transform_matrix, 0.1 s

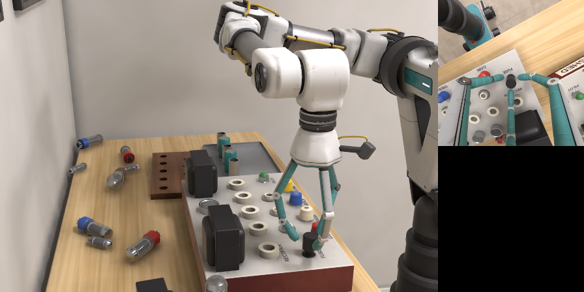R 353 193 103, 0 0 -100, 79 61 0, 38, tips 0 -25 199, 22 13 199, -22 13 200. Base. Camera 599 983 570, -10 -93 -34, -99 11 -1
matrix: -0.607 0.795 0.001 0.353 0.795 0.607 0.001 0.193 0.000 0.001 -1.000 0.103; gripper: 0.038; thumb: 0.000 -0.025 0.199; index: 0.022 0.013 0.199; middle: -0.022 0.013 0.200
base: 0.000 0.000 0.000

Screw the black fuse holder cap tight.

matrix: -0.606 0.796 0.001 0.352 0.796 0.606 0.000 0.192 -0.001 0.001 -1.000 0.103; gripper: 0.035; thumb: 0.000 -0.023 0.199; index: 0.020 0.012 0.199; middle: -0.018 0.011 0.199
